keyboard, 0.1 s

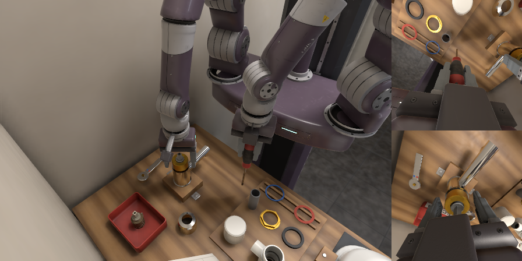R -64 601 463, 0 100 0, 100 0 -3, 68. L 124 520 427, 0 100 0, -94 0 34, 29. Base. Camera 725, -2 71 70, 100 3 0

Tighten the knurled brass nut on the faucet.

R> r12 L> x29
